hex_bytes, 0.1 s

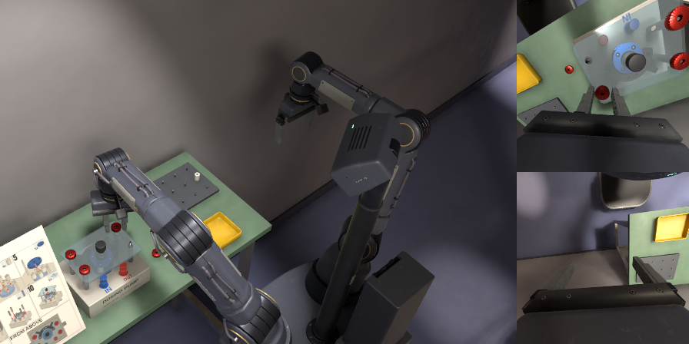R 253 1223 1398, 0 100 0, -74 0 -67, 110. L -206 1333 1088, 0 100 0, -96 0 -26, 32. Base. Camera 1479, 9 71 70, 99 -12 0

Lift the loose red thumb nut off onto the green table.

800800800800800800000800800800802808ACFB63800800800
